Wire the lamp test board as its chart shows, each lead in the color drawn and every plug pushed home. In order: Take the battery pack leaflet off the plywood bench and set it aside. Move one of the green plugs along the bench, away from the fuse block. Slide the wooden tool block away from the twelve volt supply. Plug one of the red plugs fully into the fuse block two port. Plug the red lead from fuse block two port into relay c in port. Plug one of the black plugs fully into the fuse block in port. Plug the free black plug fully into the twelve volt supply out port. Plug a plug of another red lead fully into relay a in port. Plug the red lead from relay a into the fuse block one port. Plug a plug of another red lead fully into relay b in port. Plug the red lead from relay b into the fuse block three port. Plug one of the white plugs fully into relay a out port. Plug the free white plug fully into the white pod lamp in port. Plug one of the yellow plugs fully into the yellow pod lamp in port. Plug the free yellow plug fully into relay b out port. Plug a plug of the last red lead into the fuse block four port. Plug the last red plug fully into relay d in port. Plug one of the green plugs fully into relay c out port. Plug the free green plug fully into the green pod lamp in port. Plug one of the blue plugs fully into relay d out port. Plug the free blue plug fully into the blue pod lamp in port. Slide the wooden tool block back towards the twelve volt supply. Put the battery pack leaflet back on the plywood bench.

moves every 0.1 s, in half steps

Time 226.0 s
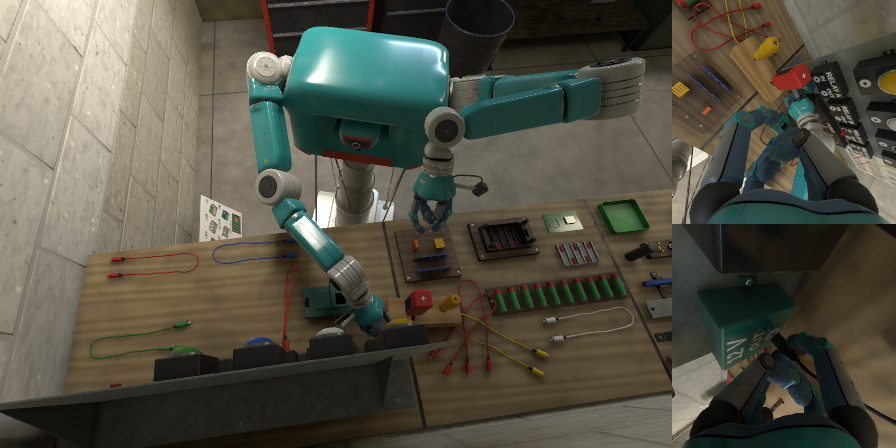C566 R533734276546572448522548585000t500522580i513500624m500493598r492500620e465697362 L553672323499578438526440424000t500478580i516500623m500508598r485500623e623615364

Ri504500500m500490489r491500500
Ri504500500r491500499
Rr491500499
Ri501500500r493500501
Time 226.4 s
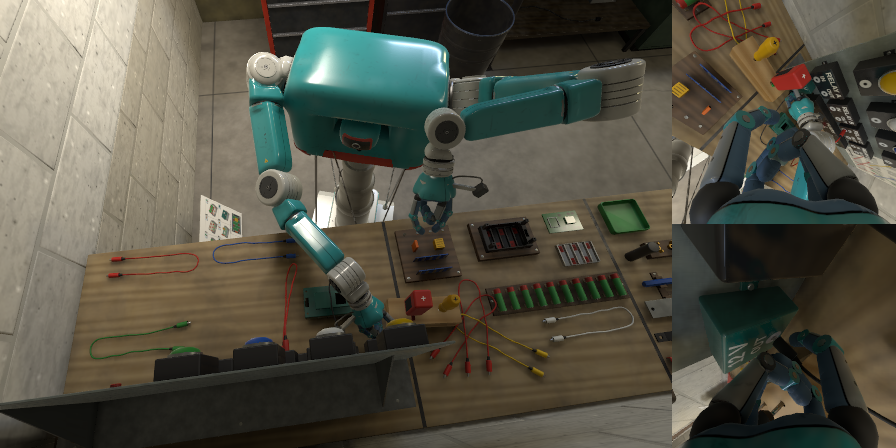C566 R532735275545572448522548585000t500522580i517500624m500492598r484500618e466697362 L553672323499579438526440424000t500478580i516500623m500508598r485500623e623615364

Rm500491489r497500503
Ri499500499r501500503
Rr502500503
hold
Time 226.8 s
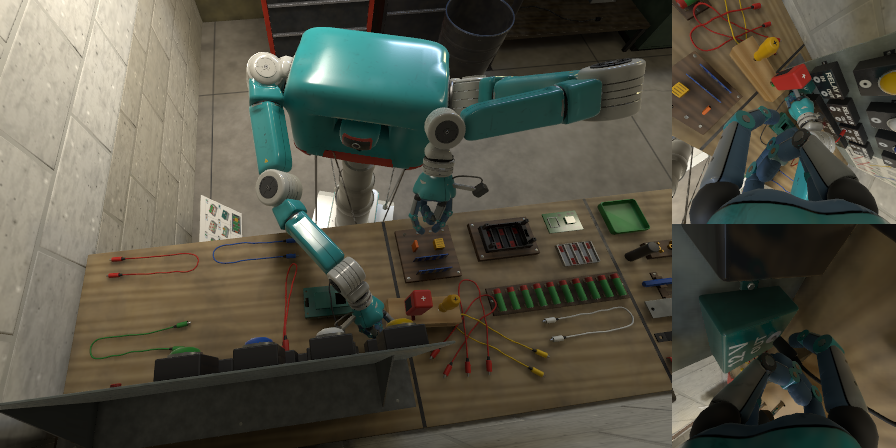C566 R533735275545572448522548585000t500522580i516500623m500493599r482500622e466697362 L553672323499579438526440424000t500478580i516500623m500508598r485500623e623615364

hold
R500500508497498500500
R500502517494496500500
R500502520493496499500
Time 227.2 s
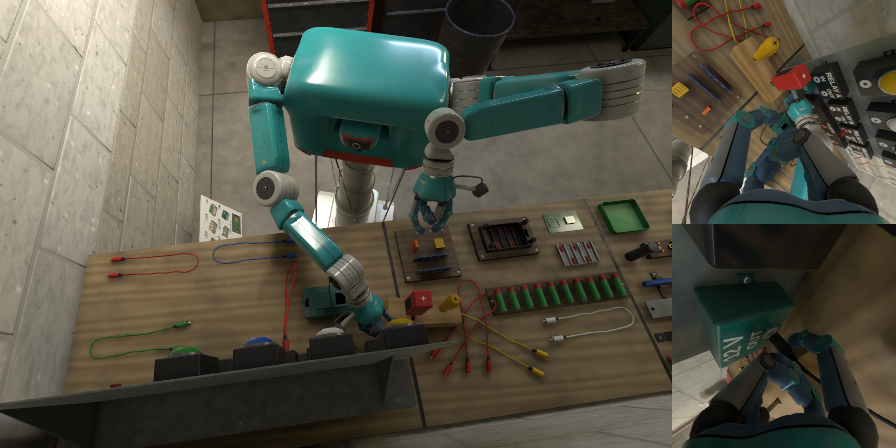C566 R533735277546571446520550584000t500522580i516500623m500492598r483500623e464699362 L553672323499579438526440424000t500478580i516500623m500508598r485500623e623615364

R502502518493496499500
hold
R501498504
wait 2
Ri485500495r513500497
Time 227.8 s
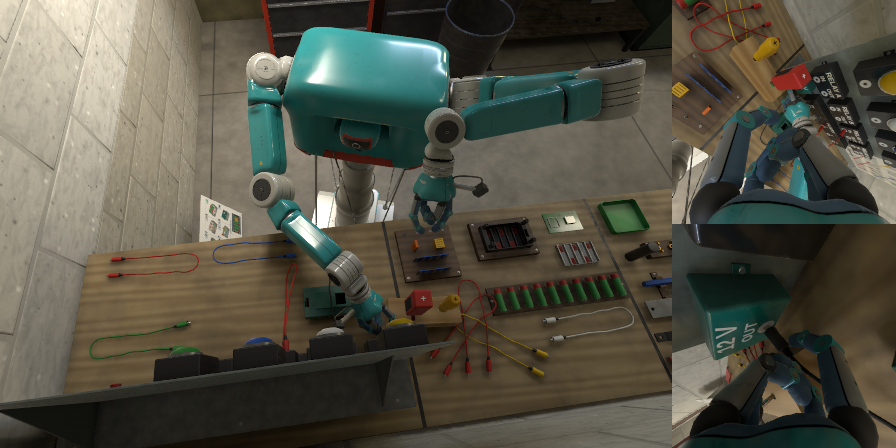C566 R533736278547569445520552583000t500522580i516500623m500493598r483500623e461702363 L553672323499579438526440424000t500478580i516500623m500508598r485500623e623615364

Ri481500490r518500490
Ri487500493r518500489
Ri487500493r518500488
Ri482500488r517500488
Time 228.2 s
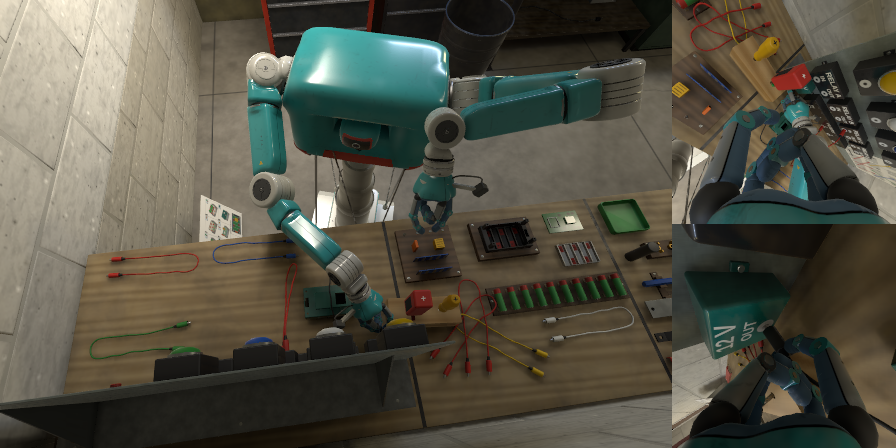C566 R533736279548569446519552583000t500522580i509500621m500492598r492500619e461702363 L553672323499579438526440424000t500478580i516500623m500508598r485500623e623615364

Rr517500487
R500496500
hold
hold
R503498497
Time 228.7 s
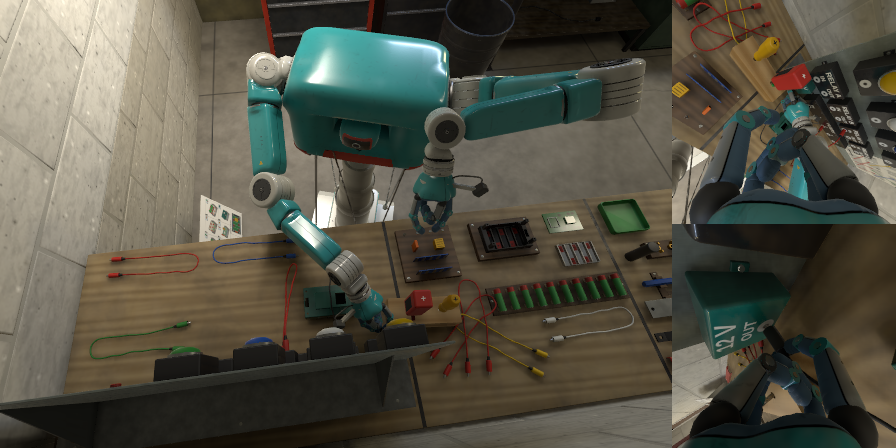C566 R533736279548569446519552583000t500522580i509500620m500493598r492500619e461702363 L553672323499579438526440424000t500478580i516500623m500508598r485500623e623615364

R507500493i484500489
R506500489501500493500
R503496486501500484500
R498496484501500476500
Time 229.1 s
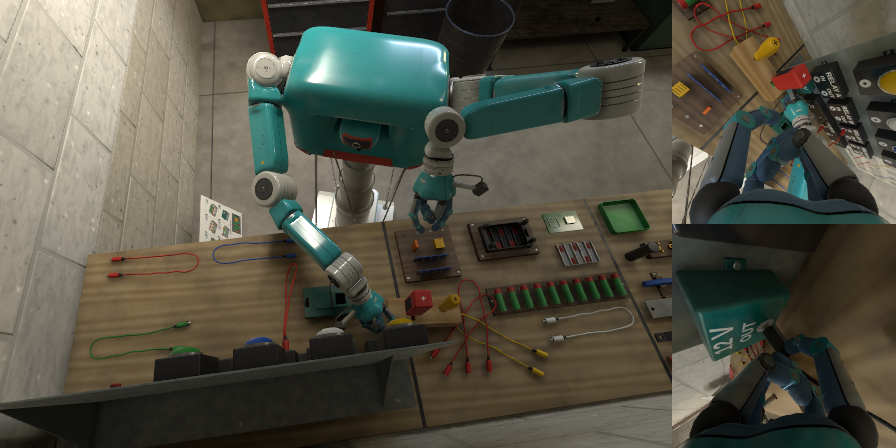C566 R534736278550568447521550584000t500522580i509500620m500493598r493500618e462702363 L553672323499578438526440424000t500478580i516500623m500508598r485500623e623615364

R496498484501500473500
R496498484501502473500
R496496484501502473500
R497496486500502483500
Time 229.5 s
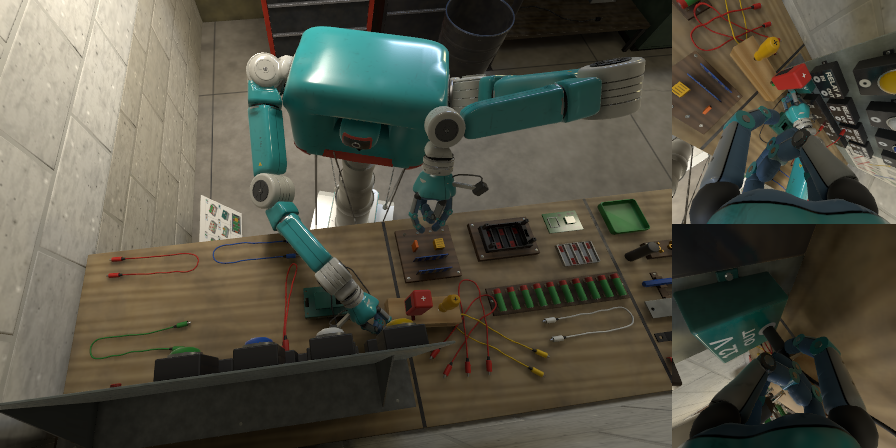C566 R534736277563558448531543585000t500522580i509500619m500492598r493500618e460706365 L553672323499578438526440424000t500478580i516500623m500508598r485500623e623615364

hold
hold
R497496492499500499500i509500499r491500499
hold
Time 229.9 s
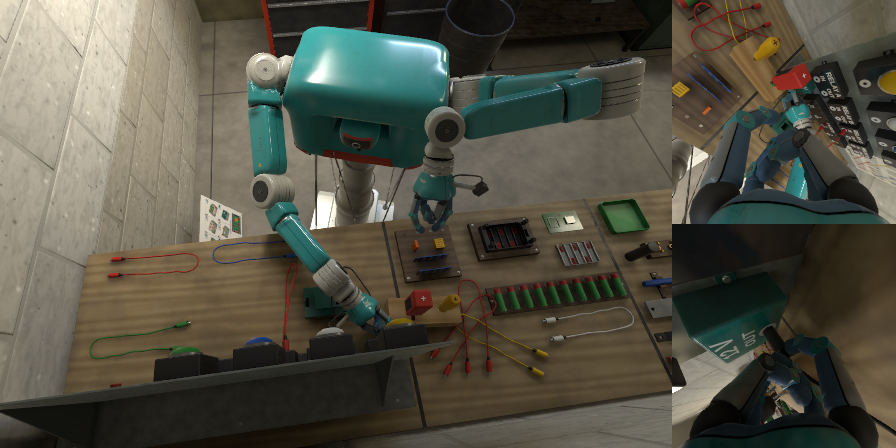C566 R534736277565556448532542585000t500522580i510500619m500493598r492500617e460707365 L553672323499578438526440424000t500478580i516500623m500508598r485500623e623615364

Ri509500499r491500499
Ri509500499r490500500
Ri503500501r494500503
Ri498500503r501500503
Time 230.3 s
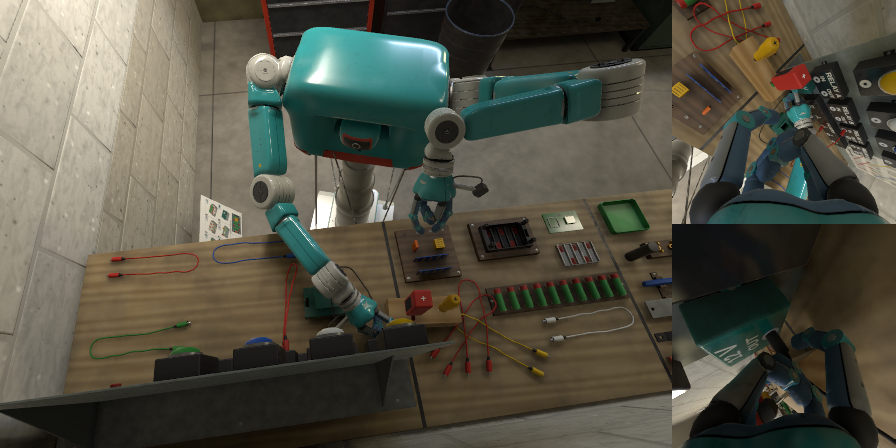C566 R533736276565555448532542585000t500522580i520500618m500492598r481500617e460706365 L553672323499579438526440424000t500478580i516500623m500508598r485500623e623615364

Ri493500502r507500502
Ri494500502r507500502
Ri498500503r503500503
Rr500500503
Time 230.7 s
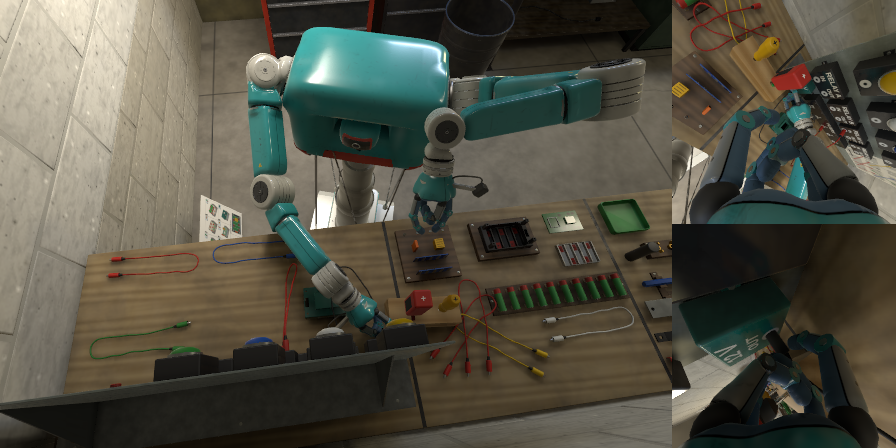C566 R533736276565555448532542585000t500522580i515500621m500493598r486500621e460706365 L553672323499579438526440424000t500478580i516500623m500508598r485500623e623615364

Rr499500502
hold
hold
hold
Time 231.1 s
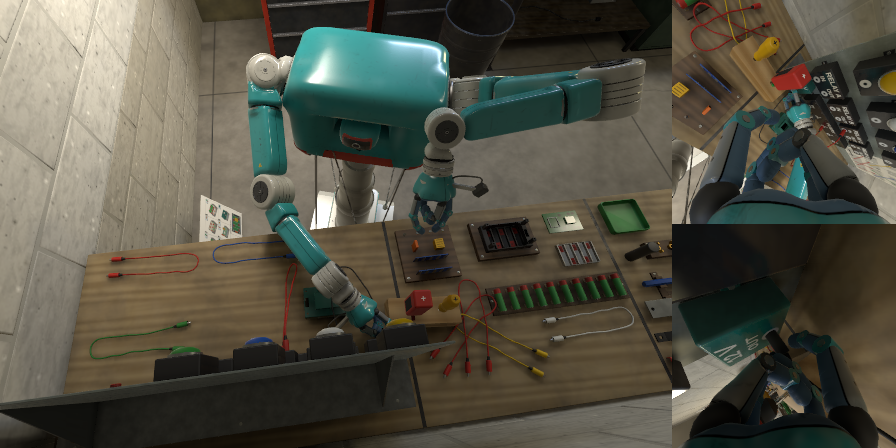C566 R533736276565555448532542585000t500522580i516500623m500492598r485500623e460706365 L553672323499579438526440424000t500478580i516500623m500508598r485500623e623615364

R503498503
hold
hold
hold
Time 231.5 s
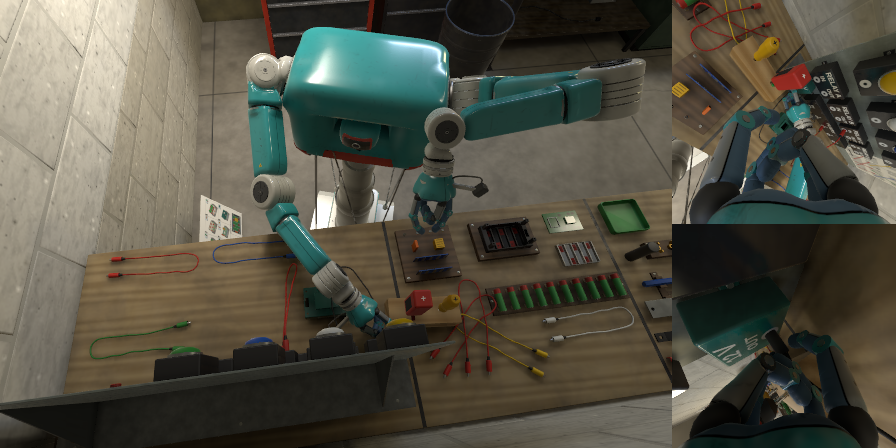C566 R534736276565555448532542585000t500522580i515500623m500493598r485500623e460707365 L553672323499579438526440424000t500478580i516500623m500508598r485500623e623615364

hold
R489486517 L521504496500502500500
R476474536 L547510487500504497500
R464460551500498503500e429528515 L573516479501506496500
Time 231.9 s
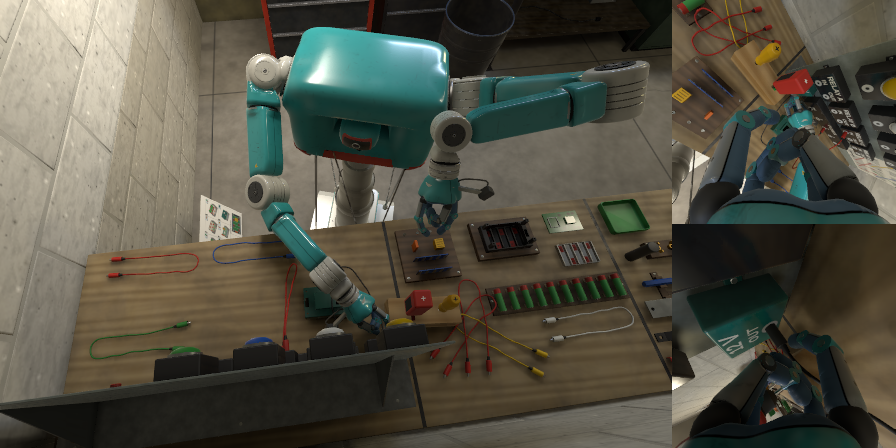C566 R532734278565556448533542585000t500522580i515500623m500493598r485500623e454709366 L556673322499579438526440424000t500478580i516500623m500508598r485500623e628618365

R460444564499496507500e427520515 L587520473500506494500
R461432568497496511500 L594524472500508494500
R464426571497494514500 L597526469500508494500
R464426571499494516500 L596526468500508494500
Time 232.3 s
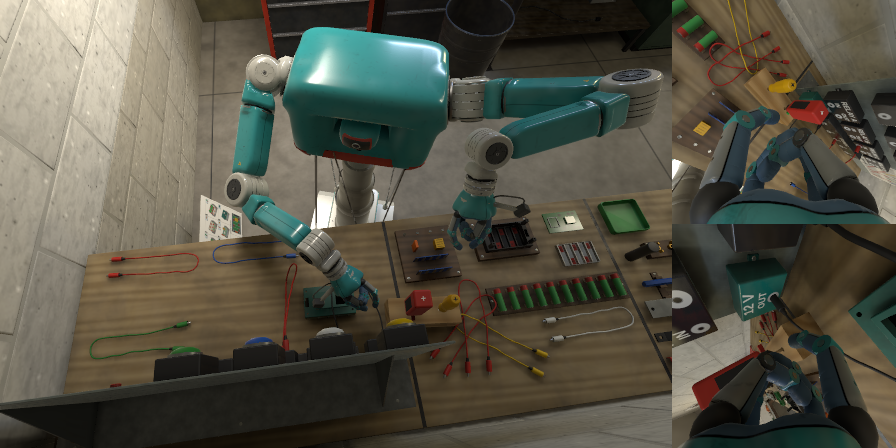C566 R523721293562560449527546585000t500522580i515500623m500492598r485500623e440710368 L577679315498579439518440422000t500478580i516500623m500508598r485500623e645629372

R458426571499492516500 L593530465500508494500e557548542
R447430569496492516500 L583540458500508494500e541538532
R437438564496492516500 L572550450500508494500
R426452559497492517500 L554562444500508494500
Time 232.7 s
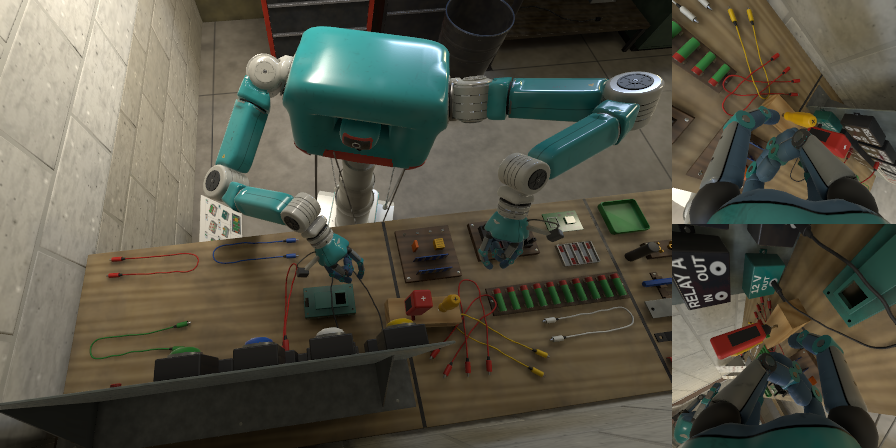C566 R511707307557565450517550585000t500522580i515500623m500493598r485500623e427704370 L595688305498579439511440421000t500478580i516500623m500508598r485500623e655637378

R416460552497492517500 L540570439500506494500
R409468545496492516500 L526572436500506494500
R406474542497492514500 L518574436500506497500
R404478541497492514500 L518576436500506497500e473512451
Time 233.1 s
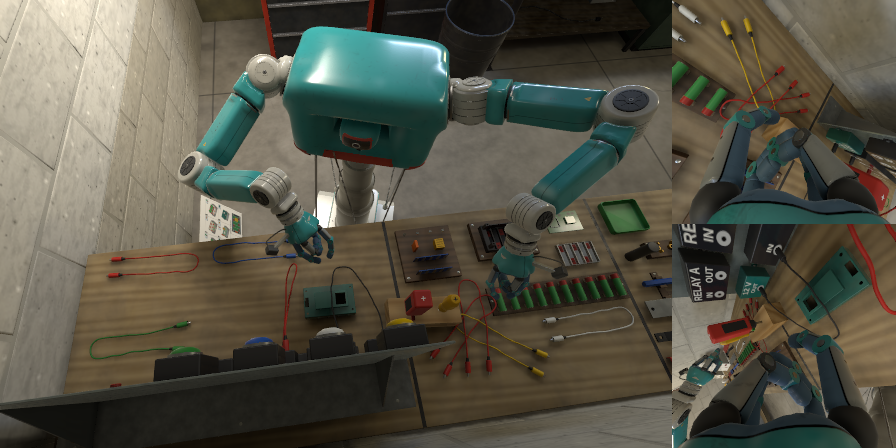C566 R495701316552570450508554584000t500522580i515500623m500493598r485500623e411699376 L601702293498580440506440420000t500478580i516500623m500508598r485500623e653641372

R404476541496494516500 L518578436499506496500
R404476541496494516500 L516574435499506496500
R403476542496492516500 L518576436500506494500
R403478542496492516500 L516578438500506497500
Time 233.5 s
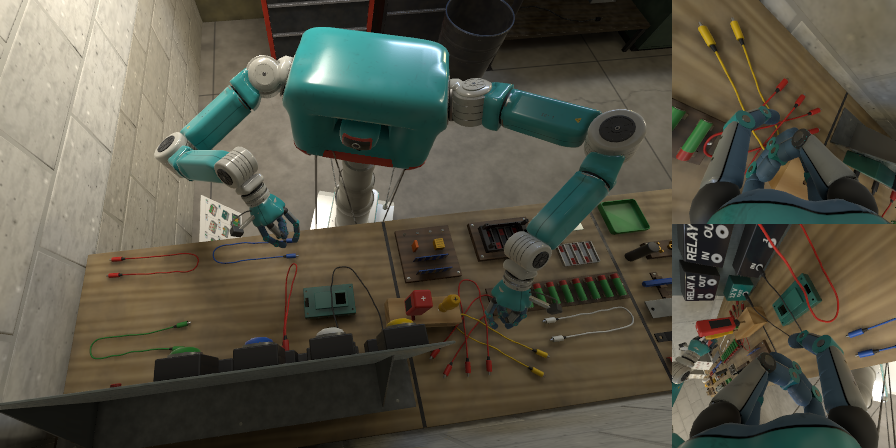C566 R471696326546574451496557582000t500522580i515500623m500493598r485500623e396694388 L605721277498580440500440420000t500478580i516500623m500508598r485500623e646646360

R404476541496494516500 L513578443500506497500e463538447
R404476541496494516500 L508576455e464538454
R407478541496494513500 L501566467
R414480539496494513500 L500548480
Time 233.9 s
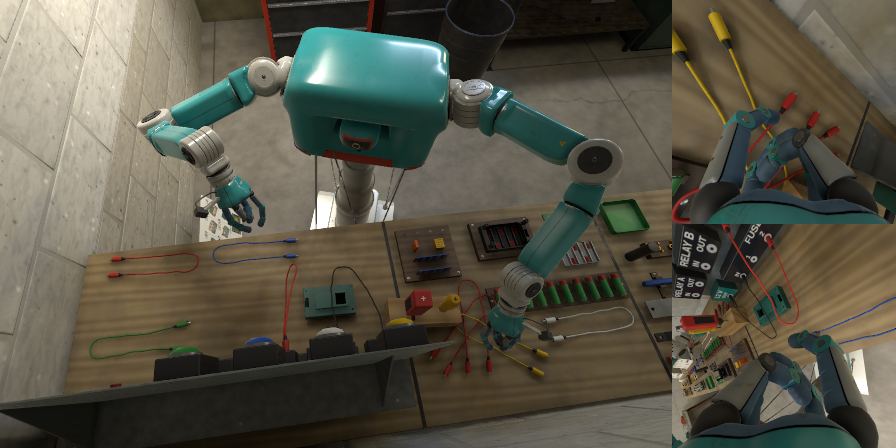C566 R450692335540577450486559580000t500522580i515500623m500493598r485500623e385688405 L607738266497580440496440420000t500478580i516500623m500508598r485500623e639655350

R425480533497494511500 L500528489
R447486523497496509500e484490545 L501512496
R465490516499498507500e492498526 L499504499
R483494509e495498514 L500498500
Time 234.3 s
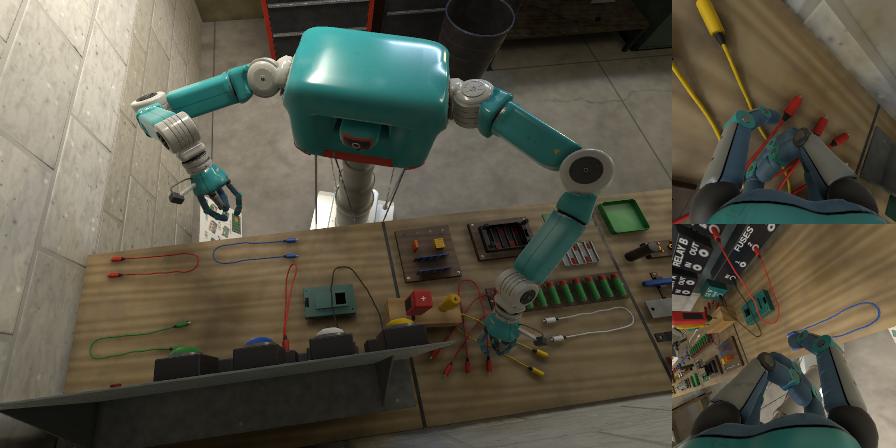C566 R438689340536579450479559578000t500522580i515500623m500492598r485500623e380685415 L607743264497580440497440420000t500478580i516500623m500508598r485500623e637658348

Re497496506 L501498501
hold
hold
hold
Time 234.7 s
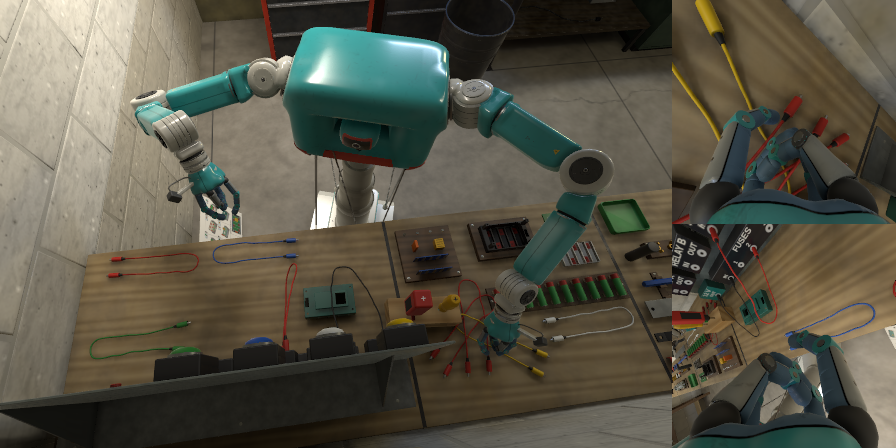C566 R437689340535579450479559578000t500522580i515500623m500493598r485500623e380685416 L607743264497580440497440420000t500478580i516500623m500508598r485500623e637658348

hold
hold
L500500497
L499502493
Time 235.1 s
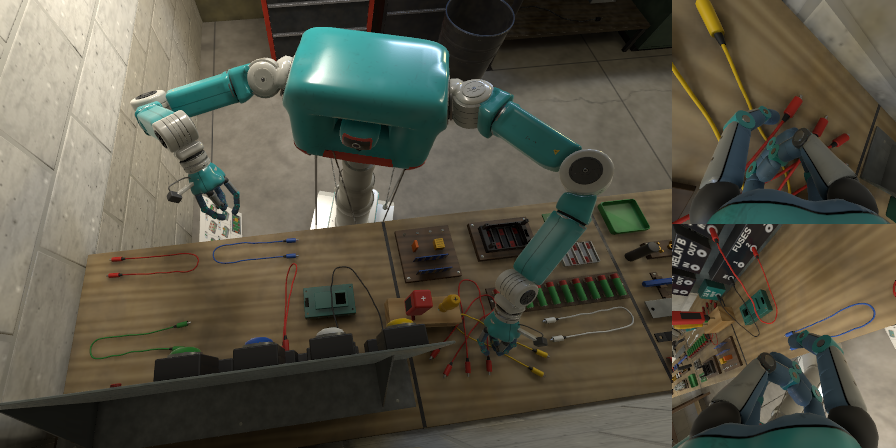C566 R437689340535579450479559578000t500522580i515500623m500493598r485500623e380685416 L607743264497580440497440420000t500478580i516500623m500508598r485500623e637658348

L497504492
L497504492
L497504492
L499502493
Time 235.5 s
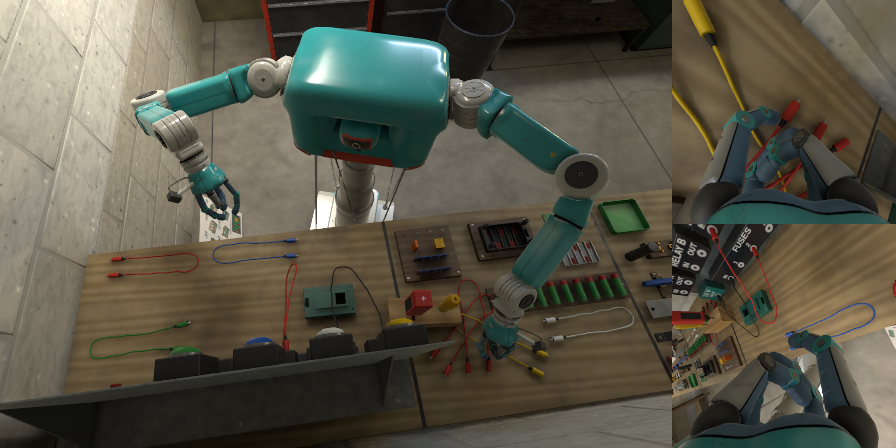C566 R437689340535579450479559578000t500522580i515500623m500493598r485500623e380685416 L606744262497580440497440420000t500478580i516500623m500508598r485500623e635660346

L499502493
L497504492
L496504493500502500500
L499504493
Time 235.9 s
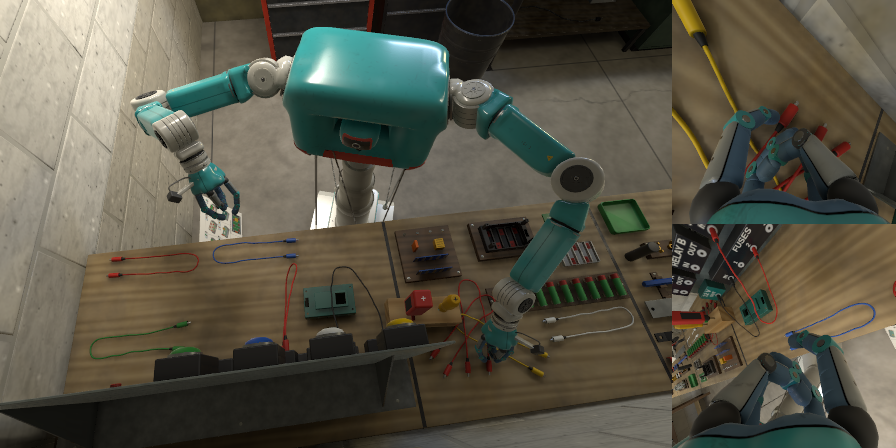C566 R437689340535579450479559578000t500522580i515500623m500493598r485500623e380685416 L605746260497580440496440420000t500478580i516500623m500508598r485500623e633661345

L499504493
L499506496
L499506496
L500508497
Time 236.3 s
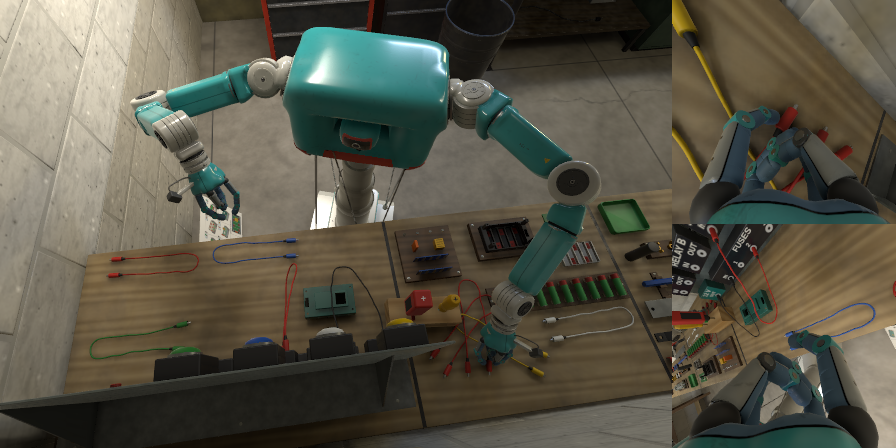C566 R437689340535579450479559578000t500522580i515500623m500492598r485500623e380685416 L605747258497580440496440420000t500478580i516500623m500508598r485500623e632662344

L500508500
L501508501
L501496501
Li499500501r498500501
